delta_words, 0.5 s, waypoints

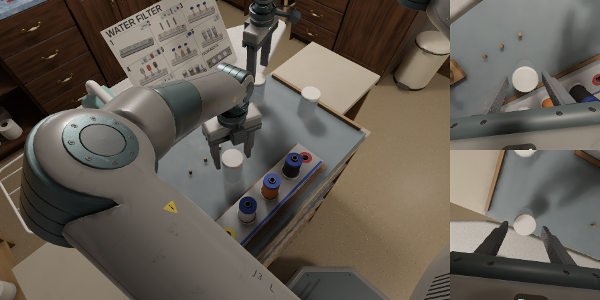R 83 597 694, 0 100 0, -52 0 -85, 76. L -1 632 392, 0 100 0, 92 0 40, 76. Base. Camera 738, -3 83 55, 100 3 0

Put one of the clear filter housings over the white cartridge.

R right 0 tipaway 0 L down 14 cw 1 B500500500
